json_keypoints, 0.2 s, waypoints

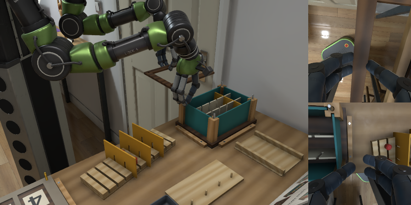R 521 -34 143, -6 -12 -99, -49 -86 14, 12, tips 0 -15 145, 12 14 147, -12 14 147. L 396 229 143, 0 0 -100, 81 -58 0, 17, tips 0 18 145, 12 -16 146, -12 -16 146. Base. Camera 658 -795 566, -26 83 -49, 96 29 -2
{"right": {"points": [527.7, -19.3, 262.2, 528.4, -20.4, 141.2, 512.7, -48.2, 145.6], "thumb": [0.0, -15.2, 145.4], "index": [11.5, 14.0, 147.0], "middle": [-11.5, 14.2, 146.9]}, "left": {"points": [395.6, 228.6, 262.9, 410.5, 217.9, 142.9, 380.5, 239.4, 142.9], "thumb": [0.0, 17.8, 144.9], "index": [11.5, -16.1, 146.4], "middle": [-11.5, -16.2, 145.8]}, "base": [0.0, 0.0, 0.000]}

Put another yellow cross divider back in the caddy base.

{"right": {"points": [473.8, -79.5, 249.4, 472.4, -81.8, 128.4, 458.3, -110.3, 133.3], "index": [11.5, 14.1, 147.0], "middle": [-11.5, 14.3, 146.8]}, "left": {"points": [395.3, 228.5, 263.2, 404.4, 222.2, 143.2, 386.5, 235.1, 143.2], "thumb": [0.0, -4.9, 134.7], "index": [11.5, 1.1, 139.3], "middle": [-11.5, 1.6, 138.0]}, "base": [0.2, 0.1, 0.000]}
